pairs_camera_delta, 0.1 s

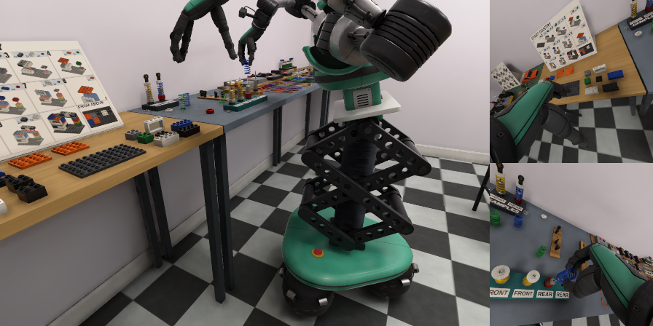R 10 -419 1102, 2 91 41, -62 -31 72, 20, tips 15 29 124, 24 64 125, 6 64 125, -10 42 58, -21 41 53. L -85 -239 587, 4 91 42, 99 1 -12, 96, tips 15 12 123, 21 -106 124, 4 -106 125, -13 -107 122, -28 -104 102. Base. Camera 1042, -3 -91 -41

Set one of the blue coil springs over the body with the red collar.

R: position x=+1 y=+12 z=+6 rotation rx=+0.3 ry=-0.2 rz=+0.3 grip=-15 thumb thumb_x=+1 thumb_y=+6 thumb_z=-1 index index_x=-1 index_y=-4 index_z=-1 middle middle_x=+0 middle_y=-3 middle_z=-1 ring ring_x=+0 ring_y=+0 ring_z=+0 little little_x=+0 little_y=+0 little_z=+0 | base forward=+0 left=+0 turn_left=+0.0
